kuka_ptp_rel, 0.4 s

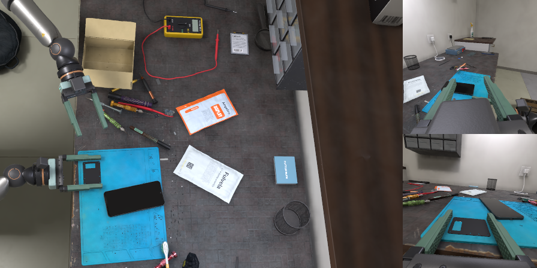R joints 23 27 -44 94 -47 -37 -98, 619 -157 11, 100 7 -4, 7 -100 0, 76. L joints 82 22 -83 73 -45 22 131, 604 -92 186, 36 -91 -20, -92 -38 10, 61. Torso joints 199. Camera 652 -666 1574, 16 37 -91, 99 -5 16

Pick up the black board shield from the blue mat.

R: PTP_REL {A1 -0.08, A2 0.01, A3 0.00, A4 0.10, A5 0.06, A6 -0.17, A7 -0.08}
R: GRIP(68.6)
